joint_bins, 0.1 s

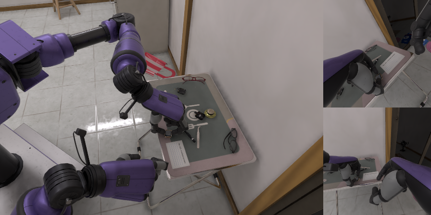R joints 78 -9 -49 96 35 -78 61, 749 344 87, -22 60 -77, 93 36 2, 19, tips 29 50 196, 29 115 198, 11 76 130, -17 70 115, -38 68 104. L joints 94 78 -65 132 50 -88 82, 737 536 15, 5 -2 -100, -87 -49 -3, 9, tips 29 -56 196, 30 -108 198, 11 -75 127, -17 -70 113, -38 -69 101. Torso joints 30. Camera 1003 58 844, -35 54 -76, 84 54 0

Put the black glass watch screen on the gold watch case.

128 128 128 128 128 128 128 29 128 128 128 128 128 128 128 128 128 128 128 128 128 128 128 128 128 128 128 128 128 128 13 128 128 128 128 128 128 128 128 128 128 128 128 129 128 129 128
